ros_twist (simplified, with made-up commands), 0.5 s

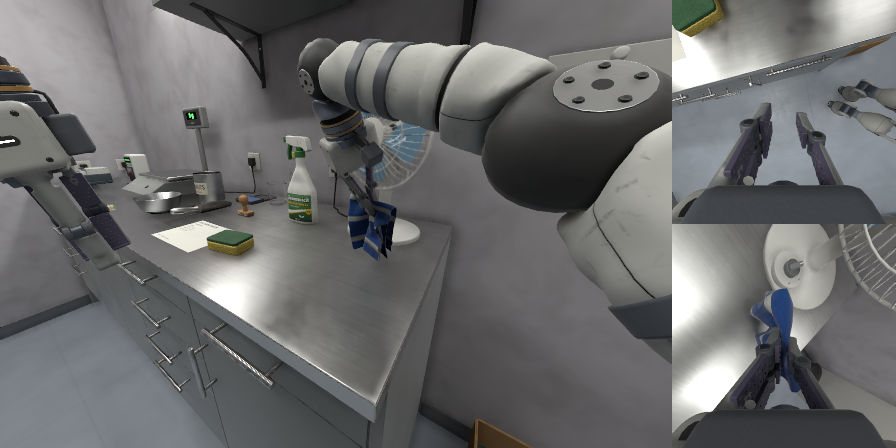R 573 -177 1051, 27 -42 -86, 8 -88 46, 5. L 456 199 1046, 17 -14 -98, -85 -52 -7, 31. Camera 164 -20 1160, 92 -20 -34, -21 -98 0

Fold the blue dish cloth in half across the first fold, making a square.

right_twist: {linear: {x: 0.026, y: -0.050, z: -0.013}, angular: {x: -0.30, y: 0.20, z: 0.58}}
right_gripper: {position: 0.007}
left_twist: {linear: {x: 0.000, y: 0.000, z: 0.000}, angular: {x: 0.00, y: 0.00, z: 0.00}}
left_gripper: {position: 0.031}
